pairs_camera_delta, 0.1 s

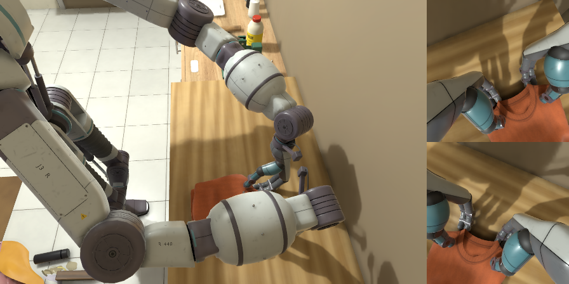R 138 236 915, -79 25 56, 61 45 66, 34, tips 21 32 153, 30 86 154, 6 87 154. L 127 140 988, -76 57 32, -61 -45 -65, 34, tips 22 -32 153, 30 -86 154, 6 -86 154. Base. Camera 922, 0 -60 -80

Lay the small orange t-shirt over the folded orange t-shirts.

R: position x=+1 y=+1 z=+2 grip=-4 thumb thumb_x=+0 thumb_y=+2 thumb_z=+0 index index_x=+0 index_y=-4 index_z=+0 middle middle_x=+0 middle_y=-4 middle_z=+0 | L: position x=+1 y=+2 z=+1 rotation rx=+0.0 ry=+0.0 rz=-0.1 grip=-4 thumb thumb_x=+0 thumb_y=-2 thumb_z=+0 index index_x=+0 index_y=+3 index_z=+0 middle middle_x=+0 middle_y=+4 middle_z=+0 | base forward=+0 left=+0 turn_left=+0.0
